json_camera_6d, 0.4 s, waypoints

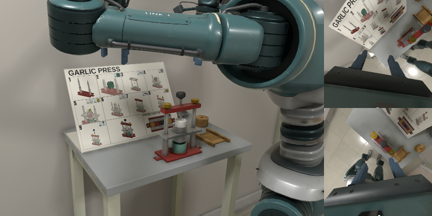R 109 -148 880, -15 94 31, 4 -31 95, 60. L -139 -152 842, -9 75 65, 88 37 -29, 60. Base. Camera 473, 3 -95 -32
{"right": {"position": [0.109, -0.148, 0.880], "rotation": [-0.988, -0.157, -0.009, 0.040, -0.307, 0.951], "gripper": 0.060}, "left": {"position": [-0.139, -0.152, 0.842], "rotation": [0.459, -0.548, 0.699, 0.883, 0.365, -0.294], "gripper": 0.060}, "base": [0.000, 0.000, 0.000]}

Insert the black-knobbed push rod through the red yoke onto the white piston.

{"done": true}
